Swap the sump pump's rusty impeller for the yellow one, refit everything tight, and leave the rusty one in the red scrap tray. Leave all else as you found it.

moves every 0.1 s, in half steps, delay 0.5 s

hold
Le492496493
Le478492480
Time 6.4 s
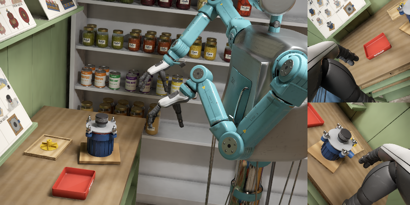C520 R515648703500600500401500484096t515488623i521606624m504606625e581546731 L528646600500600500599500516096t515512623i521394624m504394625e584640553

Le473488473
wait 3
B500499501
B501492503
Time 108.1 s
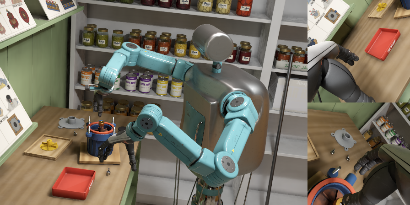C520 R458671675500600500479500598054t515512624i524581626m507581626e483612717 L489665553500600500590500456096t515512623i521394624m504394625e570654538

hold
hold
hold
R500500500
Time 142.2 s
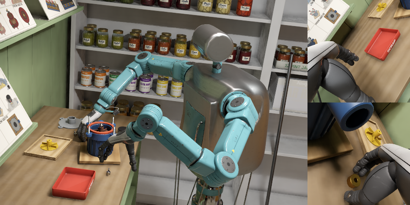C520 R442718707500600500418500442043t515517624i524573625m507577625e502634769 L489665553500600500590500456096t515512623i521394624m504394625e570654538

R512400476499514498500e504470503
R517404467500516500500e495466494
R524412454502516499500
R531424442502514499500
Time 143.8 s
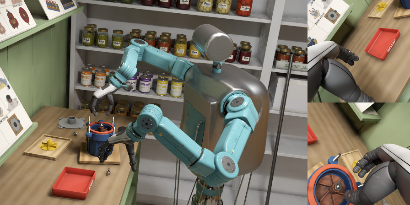C520 R460673671500600500403500476038t515520624i524573625m507573625e490616750 L489665553500600500590500456096t515512623i521394624m504394625e570654538

R500536500
R500546500i500496500m500496500
R500546500t500503500i500496500m500496500
R501532502t500503500i500496500m500496500
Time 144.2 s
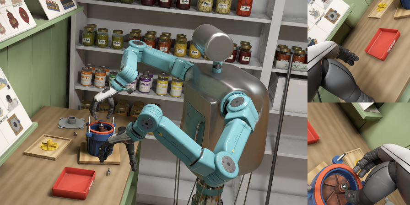C520 R461674671500600500403500476038t515520624i524573625m507573625e490616750 L489665553500600500590500456096t515512623i521394624m504394625e570654538

Ri500496500m500496500
R500502500t500503500i500496500m500496500
Rt500503500i500496500m500496500
Rt500503500i500496500m500496500
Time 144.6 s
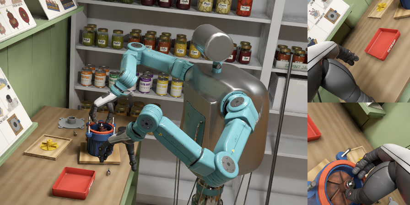C520 R461682671500600500403500476030t515524624i524568625m507568625e489620749 L489665553500600500590500456096t515512623i521394624m504394625e570654538

Rt500504500i500495500m500496500
Ri500495500m500496500
Rt500504500i500495500m500495500
Rt500504500i500499500m499500500
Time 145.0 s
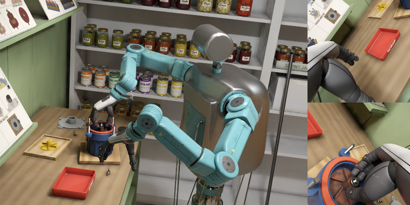C520 R461684671500600500403500476022t515527624i524563625m507563625e489621749 L489665553500600500590500456096t515512623i521394624m504394625e570654538

Rt500502499i500499499m500499499
Rt500506498i499497498m500497498
Rt501509497i499494498m500495498
hold
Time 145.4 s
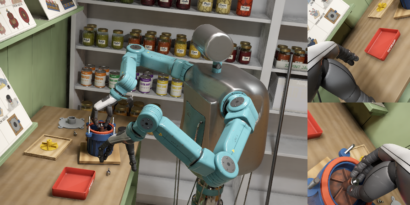C520 R461684671500600500403500476014t515530624i524559626m507559625e489621749 L489665553500600500590500456096t515512623i521394624m504394625e570654538

hold
hold
hold
Rm500495498
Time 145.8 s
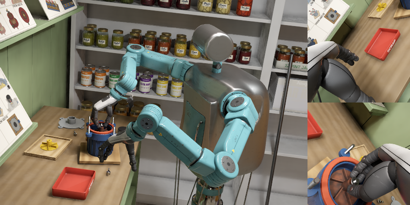C520 R461684671500600500403500476012t515532624i524558625m506559625e489621749 L489665553500600500590500456096t515512623i521394624m504394625e570654538

R501500502
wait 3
R500498500
R500496500
R502488499e501486497
